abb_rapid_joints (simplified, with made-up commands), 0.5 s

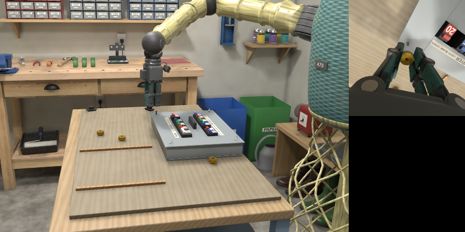R joints 109 63 57 110 -88 -72 -141, 678 -376 124, 1 0 -100, -11 99 0, 23. Torso joints 745. Base. Camera 1054 1019 528, -30 -90 -31, -95 31 2
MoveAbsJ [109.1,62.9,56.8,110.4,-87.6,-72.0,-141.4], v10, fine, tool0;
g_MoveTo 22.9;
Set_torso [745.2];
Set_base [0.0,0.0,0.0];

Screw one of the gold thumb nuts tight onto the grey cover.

MoveAbsJ [109.1,64.3,55.8,112.2,-88.5,-71.2,-142.9], v50, fine, tool0;
g_MoveTo 13.3;
